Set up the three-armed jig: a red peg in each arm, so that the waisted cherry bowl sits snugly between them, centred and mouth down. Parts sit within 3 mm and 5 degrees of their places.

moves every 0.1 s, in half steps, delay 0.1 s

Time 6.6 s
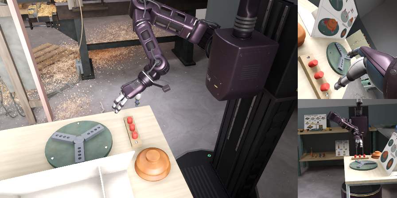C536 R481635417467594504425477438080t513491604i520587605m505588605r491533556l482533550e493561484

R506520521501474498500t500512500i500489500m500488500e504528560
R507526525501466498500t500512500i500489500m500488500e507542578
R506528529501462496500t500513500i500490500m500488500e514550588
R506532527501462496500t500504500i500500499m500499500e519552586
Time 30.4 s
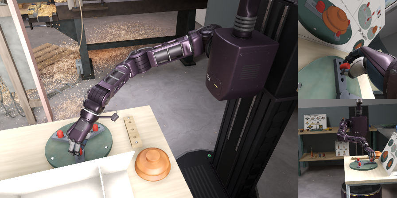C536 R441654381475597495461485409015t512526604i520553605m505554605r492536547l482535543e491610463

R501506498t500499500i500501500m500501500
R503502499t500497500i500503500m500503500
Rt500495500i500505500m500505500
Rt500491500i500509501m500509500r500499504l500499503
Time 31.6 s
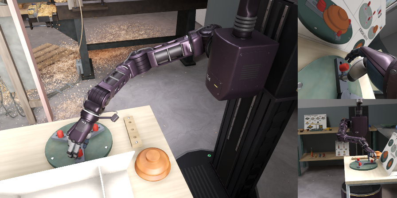C536 R441653381475597495461486409049t513509605i520570605m505571606r492534554l482533548e491610463

R564434495501482504500t500498500l501500501e490470532
R593458491500474506500r500499501e494484538
R614482490502470507500e498498533
R623496490502468507500l500500501e500506525
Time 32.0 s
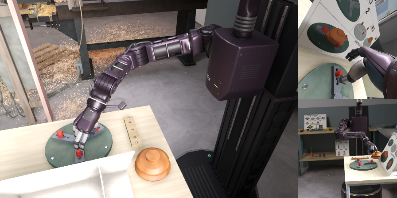C536 R452641380472596493471485406058t513504605i520574605m505575605r492534555l482533549e490605469

R625500489503466505500
R625500489506464502500
R623502488508464500500
R624500486511464499500
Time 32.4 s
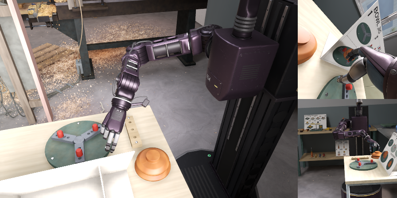C536 R474641378470595489493486401058t513504605i520574605m505575605r492533556l482533550e490606472

R623502488511466499500
R619502489511468497500
R597512491509474499500
R561526492507482498500
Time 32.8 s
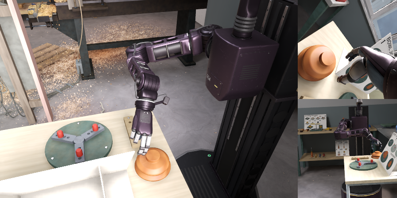C536 R497641376473596489515492401058t513504605i520574605m505575605r492533556l482533550e490606468

R531530495
R511518497501496498500
hold
R502500501
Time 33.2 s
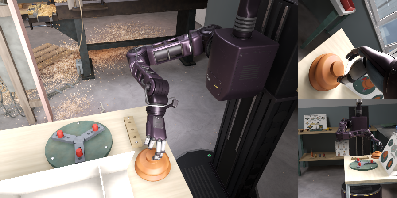C536 R506645375475596489523495403058t513504605i520574605m505575605r492533556l482533550e491608465

hold
hold
hold
R500516500
R500532500t500504500i500494500m500495500
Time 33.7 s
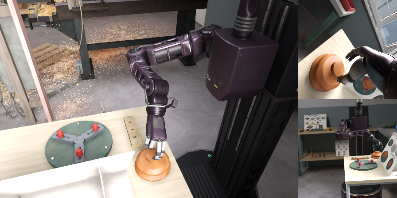C536 R506645375475596489523495403058t513504605i520574605m505575605r492533556l482533550e491608465

R500540500
R501534498t500504500i500494500m500495500
R501522498t500504500i500494500m500495500
Rt500504500i500495500m500495500
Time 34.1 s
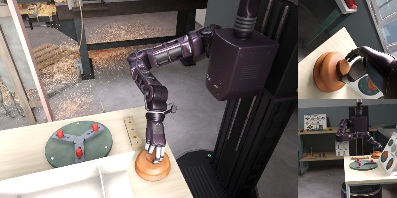C536 R505652375475596489523495403049t513508605i520568605m505570605r492533556l482533550e492612466

Rt500504500i500495500m500495500
R502500501t500504500i500501500m500499500
Ri499498500m500498499
Rt501514498i499494499m500494498r500500498l500500498
Rt502522496i499488498m500488497
Rt502524495i499487498m500488497r500500497l501500498
Rt502524495i499486498m500486497l501501498
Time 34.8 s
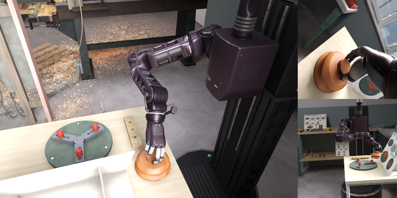C536 R505653375475596489523495403042t512511604i520565605m505566605r492533554l482533548e492613466

Rt502524495r500500498
Rr500500498l500500498
Rr500500498l500500498
hold
Rr500500498l500500498
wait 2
Rr500501498l500501499
hold
R500502500
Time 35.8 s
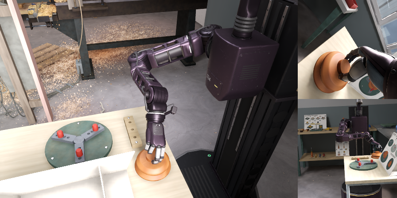C536 R506653375475596489523495403041t512511605i521565605m506565605r492534549l482534544e492613466

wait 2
R500478500r500501499l500501499e494480498
R500450500e489462496
R495420503
R484412510500502500500
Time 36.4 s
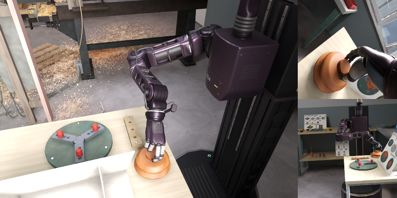C536 R505649375475596489523495403041t512511605i521564605m506565605r492535547l482535543e491610466

R457428531500508500500t503525494r499501499
R429454547500512500500
R403478556500514500500
R392490552500516500500
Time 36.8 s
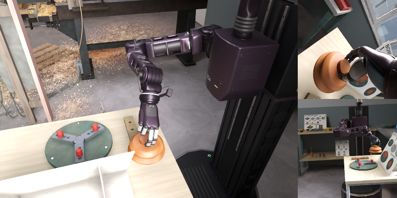C536 R498635380475596490519495402041t513511604i521565605m506565605r491536547l482535543e489601472

R388498544502516501500
R386498538502516501500
R384500531501516503500
R382498528499516502500
